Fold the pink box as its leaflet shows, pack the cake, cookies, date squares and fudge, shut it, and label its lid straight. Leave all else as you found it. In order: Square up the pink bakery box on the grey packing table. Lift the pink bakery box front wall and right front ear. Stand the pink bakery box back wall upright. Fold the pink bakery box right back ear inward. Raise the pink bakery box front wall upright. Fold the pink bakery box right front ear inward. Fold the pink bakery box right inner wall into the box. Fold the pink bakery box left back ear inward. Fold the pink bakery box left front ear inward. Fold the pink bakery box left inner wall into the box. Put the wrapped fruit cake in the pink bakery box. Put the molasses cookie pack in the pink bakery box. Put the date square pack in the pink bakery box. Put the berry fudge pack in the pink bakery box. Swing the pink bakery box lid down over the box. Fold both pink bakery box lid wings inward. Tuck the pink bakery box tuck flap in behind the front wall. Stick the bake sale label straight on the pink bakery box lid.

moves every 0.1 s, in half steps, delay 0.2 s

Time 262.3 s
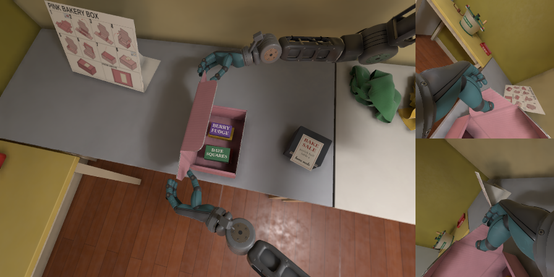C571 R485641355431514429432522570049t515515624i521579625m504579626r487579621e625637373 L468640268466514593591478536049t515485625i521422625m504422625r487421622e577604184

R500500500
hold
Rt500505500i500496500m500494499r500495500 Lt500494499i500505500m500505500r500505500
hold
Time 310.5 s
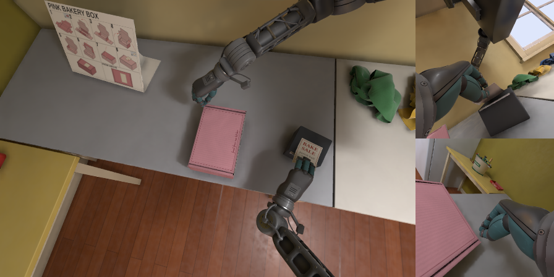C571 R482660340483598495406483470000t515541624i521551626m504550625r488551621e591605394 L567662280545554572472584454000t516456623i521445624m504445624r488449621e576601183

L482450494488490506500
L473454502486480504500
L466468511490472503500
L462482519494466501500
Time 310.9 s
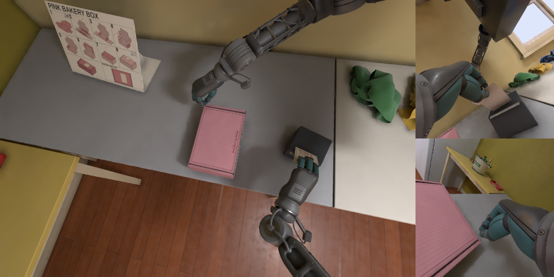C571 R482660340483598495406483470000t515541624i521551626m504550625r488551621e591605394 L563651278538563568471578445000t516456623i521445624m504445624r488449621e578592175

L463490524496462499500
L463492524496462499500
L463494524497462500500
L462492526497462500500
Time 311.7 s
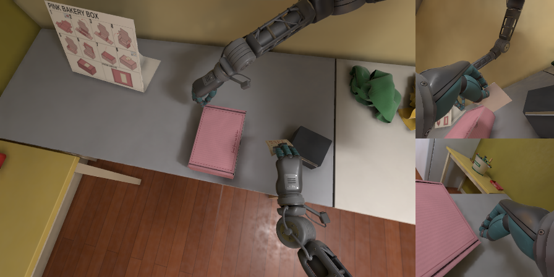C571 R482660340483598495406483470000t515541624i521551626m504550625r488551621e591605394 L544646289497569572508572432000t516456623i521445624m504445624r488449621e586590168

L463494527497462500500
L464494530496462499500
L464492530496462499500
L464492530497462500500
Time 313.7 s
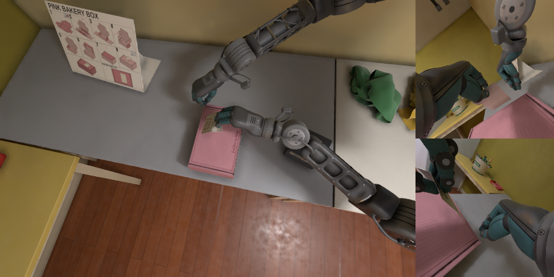C571 R482660340483598495406483470000t515541624i521551626m504550625r488551621e591605394 L499644314430568520565573478000t515456623i521445624m504445624r488449621e615641237

hold
Lt500491496i499508497
hold
hold
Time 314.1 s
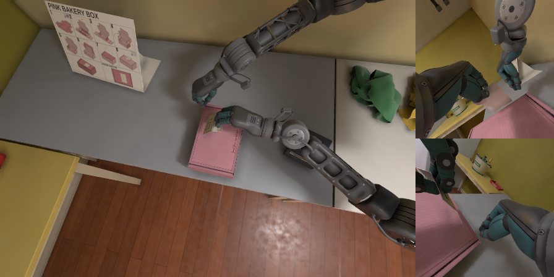C571 R482660340483598495406483470000t515541624i521551626m504550625r488551621e591605394 L499644314430568520565573478000t515456623i521445624m504445624r488449621e615641237

hold
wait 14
Lt499491497
hold
hold
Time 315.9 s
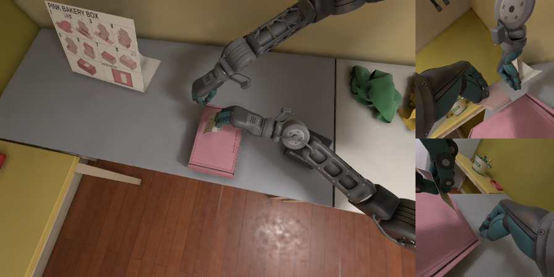C571 R482660340483598495406483470000t515541624i521551626m504550625r488551621e591605394 L499644314430568520565573478000t515456623i521445624m504445624r488449621e615641237

hold
hold
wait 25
L501508496500496500500e503500502
L499518492500492500500e506500502
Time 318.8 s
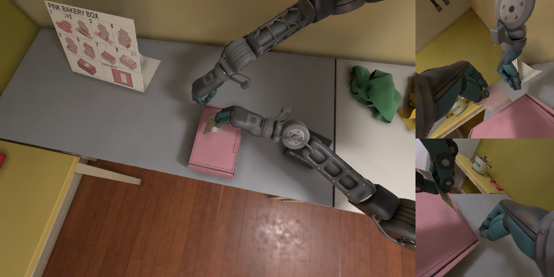C571 R482660340483598495406483470000t515541624i521551626m504550625r488551621e591605394 L499644314430568520565573478000t515456623i521445624m504445624r488449621e615641237

L501524493500494500500e503500500
L499524494500496500500e499500494
L501526496e496500492
L502526497e496500489
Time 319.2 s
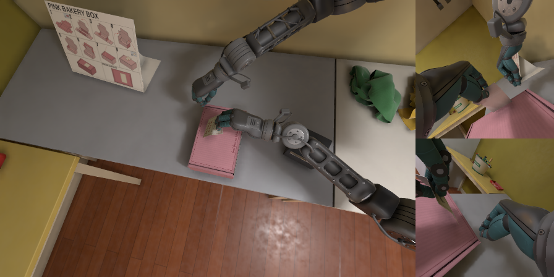C571 R482660340483598495406483470000t515541624i521551626m504550625r488551621e591605394 L499648313429568517565573481000t515456623i521445624m504445624r488449621e615641237

L508526499499500502500e498500486
L515522497500500503500e502502484
L519520495e506502482
L519520495500500503500e505500481
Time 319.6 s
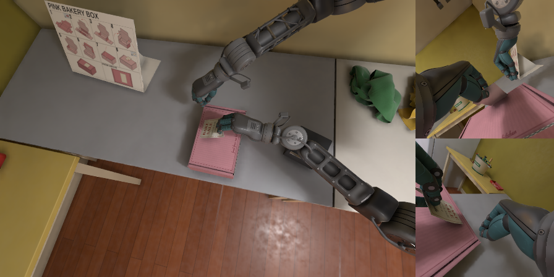C571 R482660340483598495406483470000t515541624i521551626m504550625r488551621e591605394 L500653312428568517565574481000t515456623i521445624m504445624r488449621e615641235

L519520495501500506500e503500480
L519520495e503500480
L519522495502500504500e501498480
L517522495502500507500e496498482
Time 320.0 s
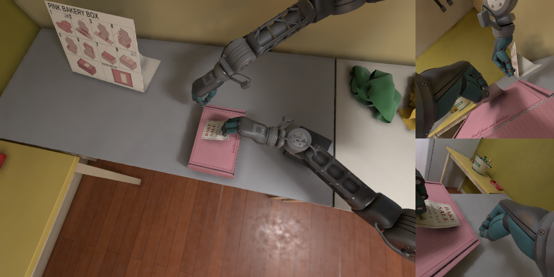C571 R482660340483598495406483470000t515541624i521551626m504550625r488551621e591605394 L505658311426566517563575482000t515456623i521445624m504445624r488449621e616641230

L515524497502500507500e494498482
L512522497501500506500e490498484
L504514498
hold
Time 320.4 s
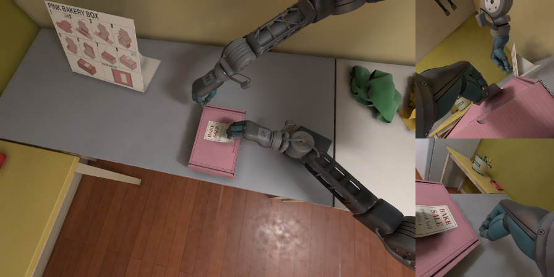C571 R482660340483598495406483470000t515541624i521551626m504550625r488551621e591605394 L508662311424562518560578483000t515456623i521445624m504445624r488449621e616641226

hold
hold
hold
hold
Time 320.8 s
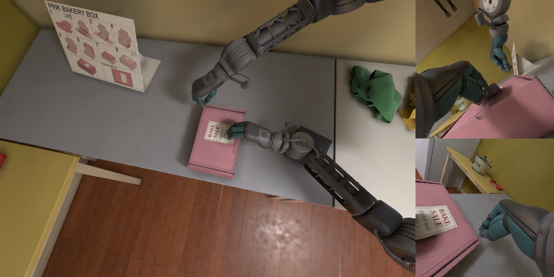C571 R482660340483598495406483470000t515541624i521551626m504550625r488551621e591605394 L508663310423561518559579482000t515456623i521445624m504445624r488449621e615640225

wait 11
Lt500492497i499509497
hold
hold
L501500498
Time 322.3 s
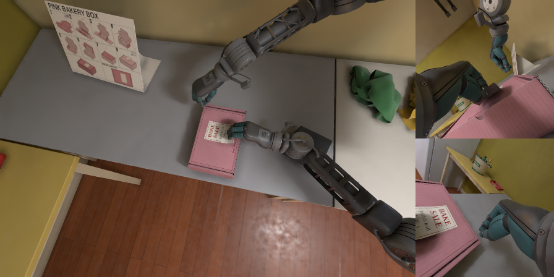C571 R482660340483598495406483470000t515541624i521551626m504550625r488551621e591605394 L508663310423562518559579482000t515456623i520445624m504445624r488449621e615640225

hold
hold
hold
hold
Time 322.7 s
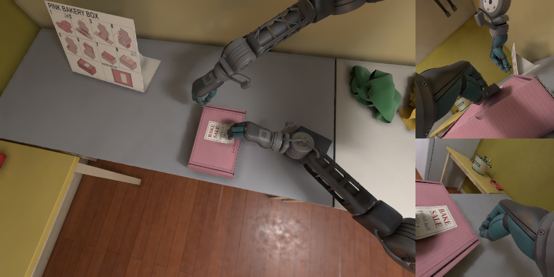C571 R482660340483598495406483470000t515541624i521551626m504550625r488551621e591605394 L509663310423562518559579482000t515456623i520446624m504445624r488449621e615640225

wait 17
R510502472500488500500
R519504444500476500500
R522504433500472500500
R522504436500472500500
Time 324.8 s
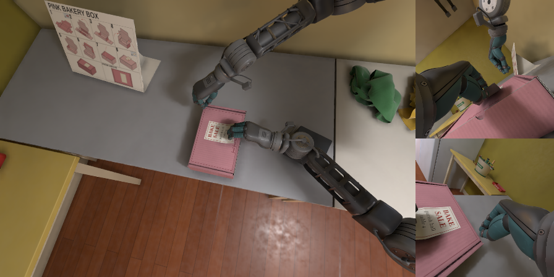C571 R483661336484598494408483464000t515541624i521551626m504550625r488551621e590605394 L509663310423562518559579483000t515457623i520446624m504445624r488449621e615640225

R522504436500472500500
R521508438500474500500
R511520450498484499500 L500500500
R503532461
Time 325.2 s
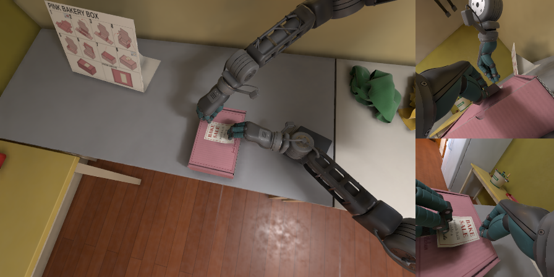C571 R488662321485598491418482446000t515541624i521551626m504550625r488551621e588605391 L509663310423562518559579482000t515457623i520446624m504445624r488449621e615640225

R499532479
R501524493e497502490
R502516501t501506498i500495498
R502516501t501512495i500492496m501497498
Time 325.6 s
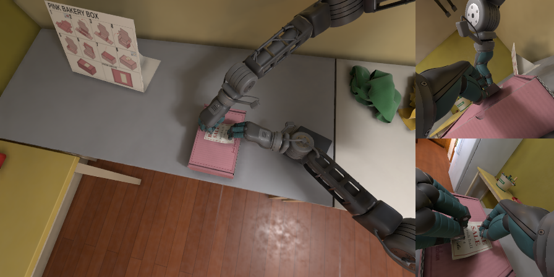C571 R489667314486598489420482442000t515541624i521551626m504550625r488551621e587606385 L509663310423562518559579483000t515457623i520446624m504445624r488449621e615640225

Rt502517493i499489495m501496498
R502512501
R503500500t502513494i499490496
R506490499
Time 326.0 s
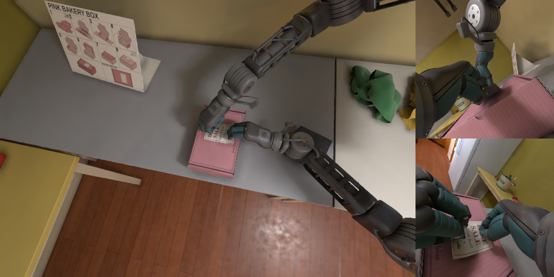C571 R489667314486598489420482442000t515544623i521551625m505549625r488551621e586606385 L508664310423562518559579482000t514457623i520446624m504445624r488449621e615640225

R517492498t501509496i499492497m500497499
R527500495t500500499i499498499m499500500
R521514496t500499500
R508518496i500499500
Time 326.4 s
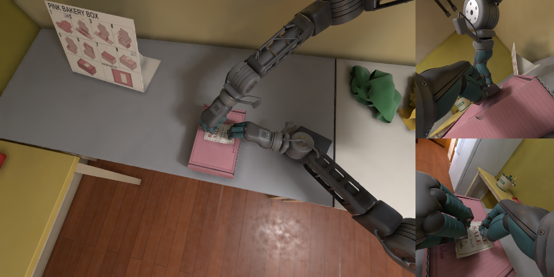C571 R491666314486598489420483442000t515544623i522551626m505549625r488551621e587606386 L508663310423562518559579483000t514457623i520446624m504445624r488449621e615640225

R503514500t500503499i500497499m500499500
Rt501509496i499493497m501497498
Rt502513495i499490496m501496498
hold
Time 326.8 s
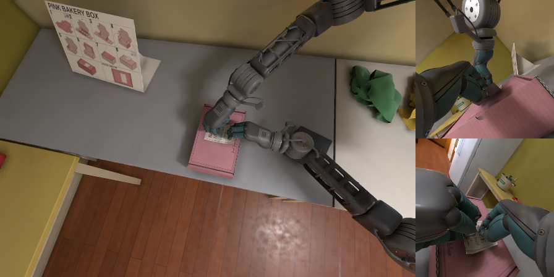C571 R493667314486598489420482442000t514544622i522551626m504549625r488551621e589607387 L508663310423562518559579482000t514457623i520446624m504445624r488449621e615640225

Lt501490496i500509496m500502499
R503510500i498491496
hold
hold
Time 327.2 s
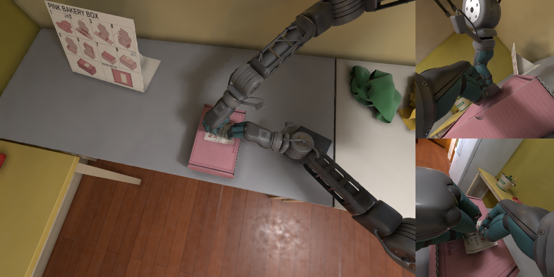C571 R493668314486598489420482442000t514545622i523551625m504549624r488551621e589608387 L508663310423562518559579483000t514457623i520446624m504445624r488449621e615640225

Rt502513496i498490496 Lt500495498i500504498m500501500e494498495
Lt499500500i499500500m501500500
L501498498t500502500i500498500m500498500r500498500
Lt500504500i500496500m500496500r500495500e495500493
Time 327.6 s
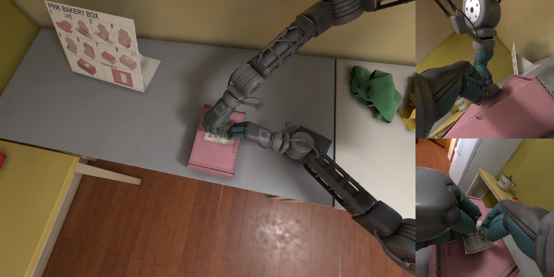C571 R493667314486598489420482442000t514545622i522551625m504549624r488551621e589608387 L508663310423562518559579483000t514457623i520446624m504445624r488449621e614640225

L501498498t500511500i501491500m499491500r500488500
L501498498t500514501i501493501m500493501r500489501
L501498498t500514501
L502498497t500510500i500498501r499496500
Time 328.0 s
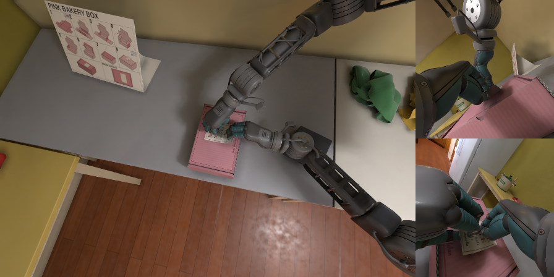C571 R493667314486598489420482442000t514546623i522552626m504549625r488551621e589608387 L508663310423562518559579483014t515466624i521438624m503438624r488439621e613640224

L510498497t500507500m500499501
L517500495
L521502496t499503500
L521502496t499501500
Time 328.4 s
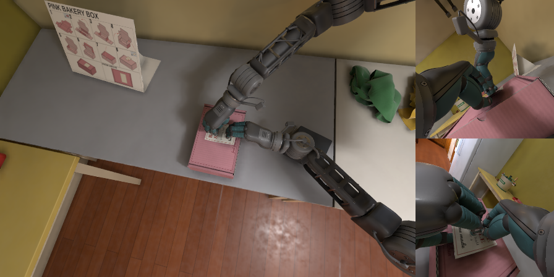C571 R493667313486598489420482442000t515546623i522552626m504549624r488551621e589608387 L509663310423561518559579483024t516475624i521436625m504436625r487435621e613640223

L524500496t499497500
Rt502511495 L526498493t500495500
L532496492t500495500
L536488490
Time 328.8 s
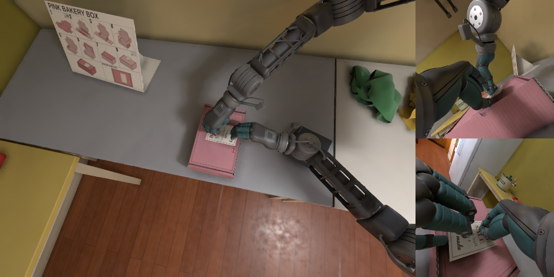C571 R493668313486598489420482442000t515546623i522552626m504549624r488551621e589608387 L514663309423562518559579483023t515474624i521436625m504436625r487435621e618640221

L536468490
L531452486501502498500
L523448462499506494500
L515454433497510490500e512476417
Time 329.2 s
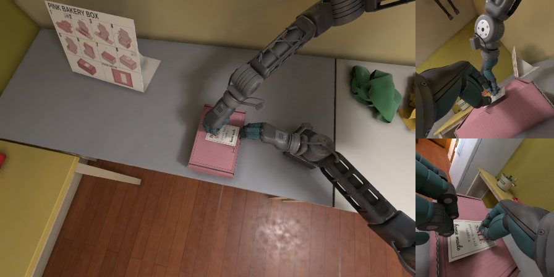C571 R493668313486598489421482442000t515546622i522552626m504549624r488551621e589608387 L522656306424562518559579482020t515471624i521436625m504436625r487435621e624640216

L507462414497514488500e498462394
L502466407497516488500e486446382
L502468404497516488500e480430377
L503468403496516486500e476414376
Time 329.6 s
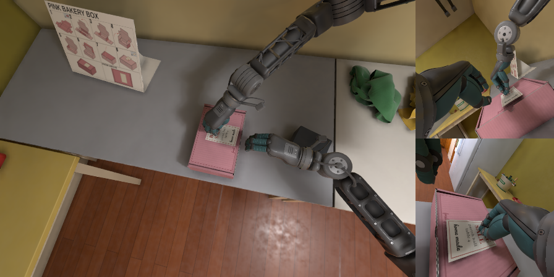C571 R493668313486598489421482442000t515546622i522552626m504549624r488551621e589608387 L524648292430568523563574476020t515471624i521436625m504436625r487435621e625635202

L504470404497516485500e475396381
L503472413498516486500
L501482447499510492500
L501494483
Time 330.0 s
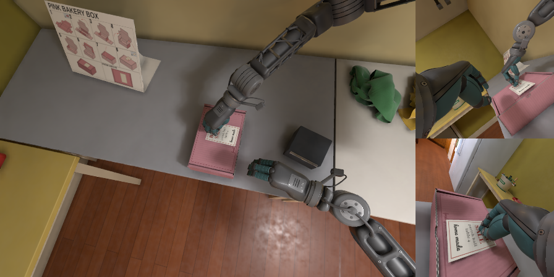C571 R493668313486598489420482442000t515546622i522552626m504549624r488551621e589608387 L525642271441575530567566466020t515471624i521436625m504436625r487435621e620616175

hold
hold
R503498502
R506486502
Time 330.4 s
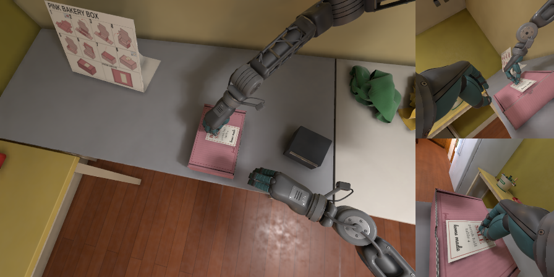C571 R493668313486598489421482442000t515546622i522552626m504549624r488551621e589608387 L525640267444576531567565464020t515471624i521436625m504436625r487435621e618607167

R523488493500510500500
R538500484500518500500
R534516486500514500500
R512518494
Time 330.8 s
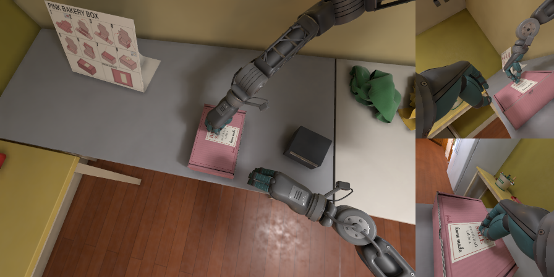C571 R498666312486598490417483448000t514546622i522552626m504550625r488551621e592610389 L525640267443576531567565464020t515471624i521436625m504436625r487435621e618607167

R500512500500502500500
R500510500
hold
R502508501
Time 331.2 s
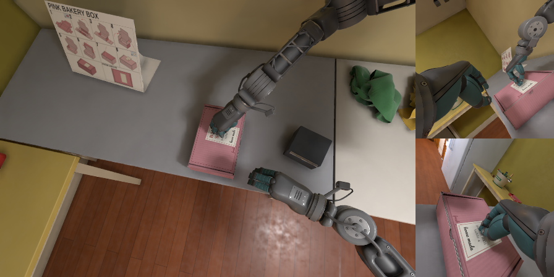C571 R499668311485598491415482450000t515546622i522552626m504549624r488551621e593612388 L525640267443576531567565464020t515471624i521436625m504436625r487435621e618607167

R502498501
R506488499500502500500
R523488493500510500500e512508507
R540498488500518500500
R531512489500516500500
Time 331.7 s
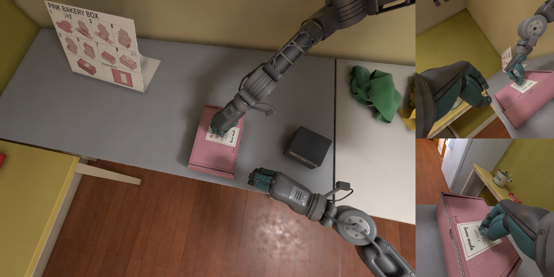C571 R500667311485598491415482451000t514546622i522552626m504549625r488551621e593612389 L525640267443576531567565464020t515471624i521436625m504436625r487435621e618607167

R511520496
R500514500
hold
hold
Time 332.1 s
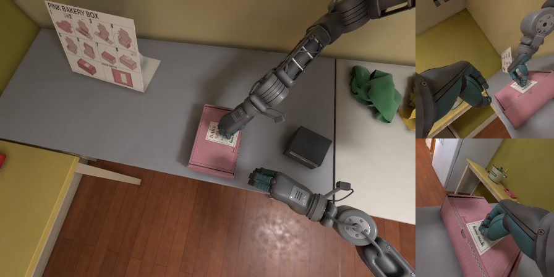C571 R505668309484598493410482459000t515546622i522552626m504549624r488551621e598616388 L525640267443576531567565464020t515471624i521436625m504436625r487435621e618607167

R502506501
R502496501
R504486501
R522488495500510500500
R539500490500520500500
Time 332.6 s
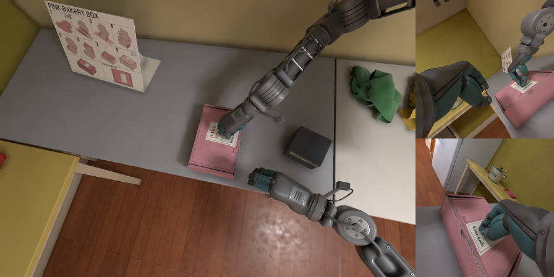C571 R506667310484598493410483459000t514546622i522552626m504549625r488551621e598616389 L525640267443576531567565464020t515471624i521436625m504436625r487435621e618607167

R531514489500516500500
R511518496
R500512500
hold
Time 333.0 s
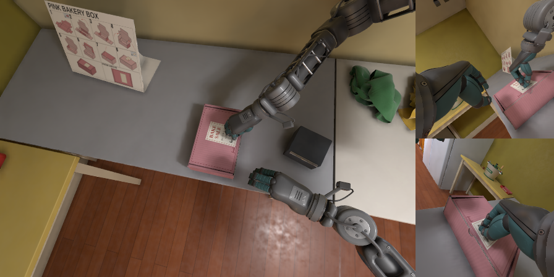C571 R511668308483598495407483469000t514546622i522552626m504549625r488551621e602621387 L525640267443576531567565464020t515471624i521436625m504436625r487435621e618607167

hold
hold
R500496500
R500484500
R500484500
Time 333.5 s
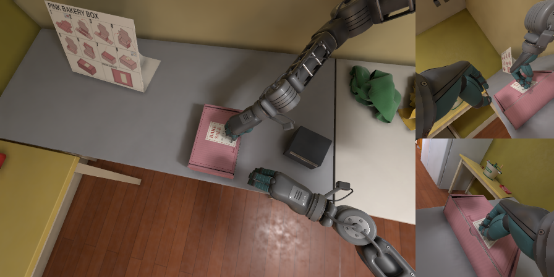C571 R511668308483598495407482469000t515546622i522552626m504549624r488551621e602621387 L525640267443576531567565464020t515471624i521436625m504436625r487435621e618607167

hold
hold
hold
R504464501499508502500t502511496m500497498r500501500e495492506 L501498496t500506500i500493500m500493500r500494501
R512430501499516502500t501498500i499501500m500508501r499510502 L505496491t500518500i500481500m500485500r500482501
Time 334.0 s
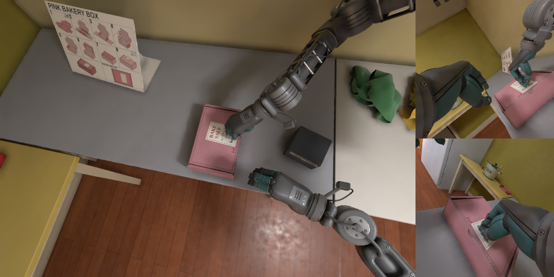C571 R511666308483598495407482468000t514546622i522552626m504549625r488551621e602620387 L525640267443576531567565464020t515471624i521436625m504436625r487435621e618607167

R518434504500524503500t500474503i500523502m499526503r499527503 L506496489t500520500i500480500m500485500r500482501
R522458505500532503500t501462503i501534501m499538503r499537501 L507498491t500515500m500485500r500486500
R526470503499534504500t501461502i499536499m500535500r501528499 L506496489r500494499
R524470501501536506500t500475499m501520497 L506496489
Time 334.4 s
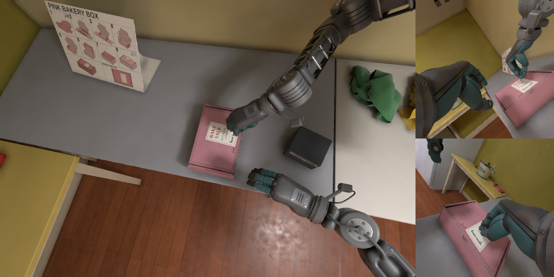C571 R514654309481598497404481482014t515535624i522562627m504564627r486568624e602621387 L526640265443576531567565464053t515487624i521418626m504421626r487418622e620605165

R525472504502536504500m501508497r501508498 L506496489
R523472503499534504500t500495499 L506496489
R525474504499534504500m500501500e498510473 L506498489
R525474504502536504500e494508469 L506498489
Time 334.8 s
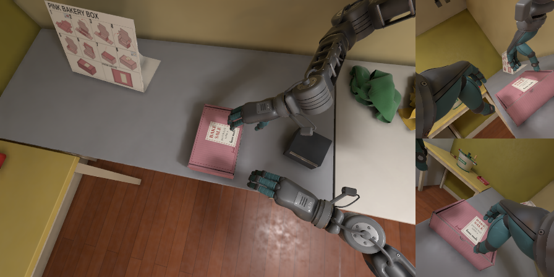C571 R519649310478598502403478505073t515503625i521591626m504591625r488589622e604624383 L527639263443576531567565464062t515492624i521415625m504415625r487415621e621603164

R523474503502536504500e493508464 L506496489
R522476502500532503500 L506496489
R514484501500520503500
hold
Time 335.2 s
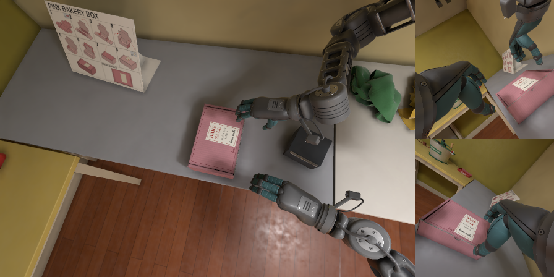C571 R524643311476597508408475531076t515501624i521592626m504592625r487593622e603626376 L529638261443576531567565464062t515492624i521415625m504415625r487415621e622600162

hold
hold
hold
hold
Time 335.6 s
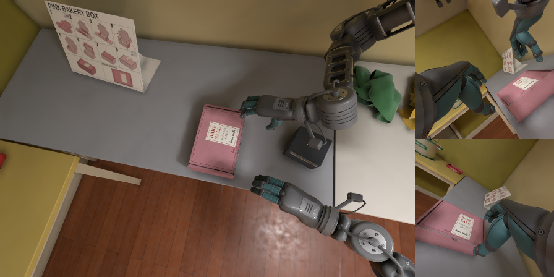C571 R526641311475596510412473539076t515501624i521592626m504592625r487593622e603626373 L529638260443576531567565464062t515492624i521415625m504415625r487415621e623599162

hold
hold
hold
hold
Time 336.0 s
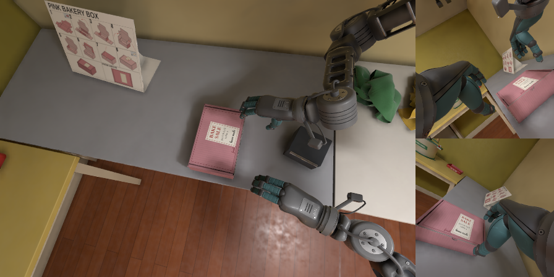C571 R526641311475596510412473538076t515501624i521592626m504592625r487593622e603626373 L529638260443576531567565464062t515492624i521415625m504415625r487415621e623599162

hold
hold
hold
hold
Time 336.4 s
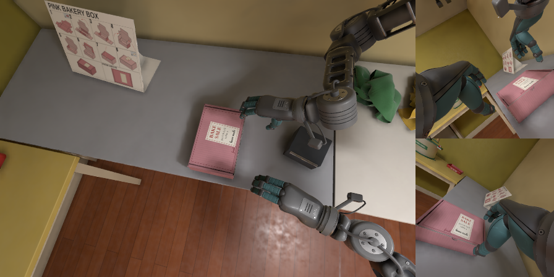C571 R526641311475596510412473538076t515501624i521592626m504592625r487593622e603626373 L529638260443576531567565464062t515492624i521415625m504415625r487415621e623599162

done
